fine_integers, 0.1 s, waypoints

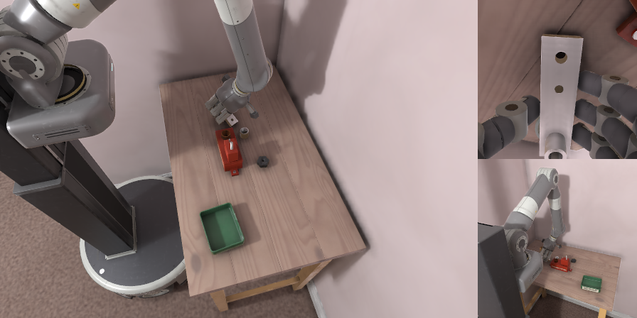R 464 119 48, -27 43 -86, -86 -51 1, 31, tips 0 -28 175, 30 26 178, 0 26 177, -30 26 178. Camera 342 -594 798, 14 54 -83, 97 -25 0
46382,11941,4842,-24358,13999,6766,3098,0,-2820,17496,3034,2621,17771,0,2608,17745,-3034,2580,17804

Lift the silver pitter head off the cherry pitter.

46346,11970,4676,-24369,14004,6757,4776,0,-3759,17498,3034,3557,17769,0,3444,17744,-3034,3515,17803
